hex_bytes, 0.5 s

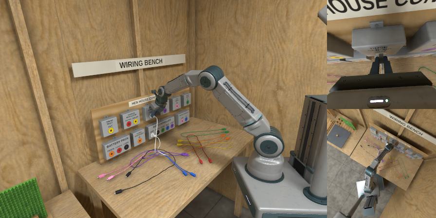R -92 431 1198, -40 83 39, 71 0 71, 12. Base. Camera 658, -2 31 95, 100 5 0

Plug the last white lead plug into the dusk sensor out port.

7BD7FB7DE7F57D6804FFF8068007FF
